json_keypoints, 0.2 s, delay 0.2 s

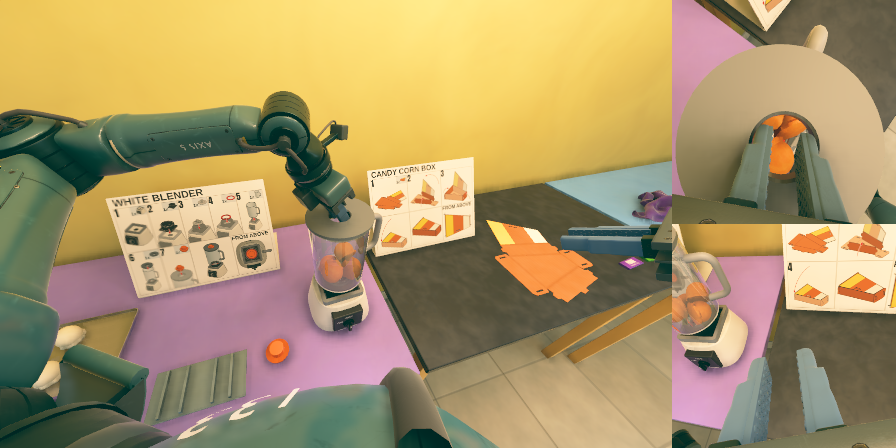R 436 -261 378, 53 61 -59, 76 -65 1, 21. L 458 109 333, 34 -26 -90, -58 -82 1, 18. Base. Head 15 40. Camera 112 22 608, 74 20 -64, 26 -97 0
{"right": {"points": [372.7, -334.0, 448.8, 420.5, -247.5, 377.7, 451.4, -274.0, 377.9]}, "left": {"points": [416.3, 139.7, 440.9, 446.6, 93.3, 332.7, 468.6, 124.4, 332.3]}, "base": [0.0, 0.0, 0.000], "head": [0.262, 0.698]}

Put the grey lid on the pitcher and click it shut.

{"right": {"points": [372.6, -334.3, 448.9, 420.4, -247.8, 377.9, 451.3, -274.3, 378.1]}, "left": {"points": [416.4, 141.1, 435.7, 442.2, 88.5, 327.7, 473.0, 131.6, 327.0]}, "base": [0.1, 0.0, 0.000]}
